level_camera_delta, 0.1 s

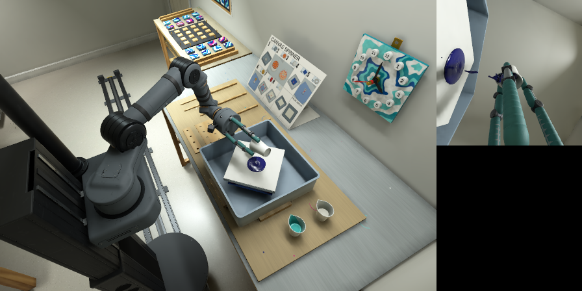R 76 697 562, 61 -3 -79, 68 -50 54, 50. Base. Camera 1737, -7 77 63, 100 9 0

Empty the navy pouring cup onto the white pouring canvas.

R499492502494500496499 B500500500
